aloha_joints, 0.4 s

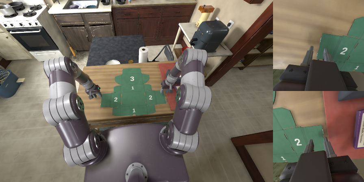R joints 18 43 25 88 12 26 -27, 451 -290 960, 0 10 -99, -3 -99 -10, 36. L joints 14 44 25 87 12 27 -27, 463 267 959, 0 -10 -100, -2 -99 10, 36. Torso joints 849. Base. Head -6 58. Camera 12 -7 1711, 53 -5 -85, -10 -99 0
[0.245, 0.761, 0.436, 1.514, 0.215, 0.467, -0.463, 0.38, 0.307, 0.746, 0.440, 1.542, 0.217, 0.456, -0.478, 0.39, 0.849, 0.000, 0.000, 0.000, -0.103, 1.011]

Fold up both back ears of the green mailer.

[0.192, 0.797, 0.415, 1.474, 0.203, 0.487, -0.396, 0.38, 0.264, 0.782, 0.420, 1.501, 0.205, 0.477, -0.421, 0.39, 0.849, 0.000, 0.000, 0.000, -0.102, 1.011]
